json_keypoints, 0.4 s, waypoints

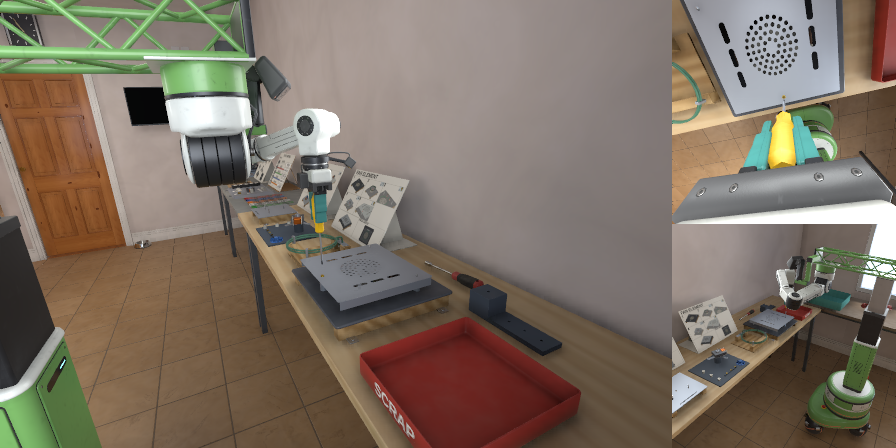R 558 103 255, -1 0 -100, -4 -100 0, 27. Base. Camera 290 -669 479, 36 89 -29, 92 -39 -5
{"arm": {"points": [559.2, 102.5, 374.6, 558.5, 126.1, 254.6, 556.6, 79.4, 254.6]}, "base": [0.0, 0.0, 0.000]}

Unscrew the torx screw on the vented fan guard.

{"arm": {"points": [558.8, 103.1, 367.3, 557.5, 114.1, 247.3, 556.6, 92.8, 247.3]}}
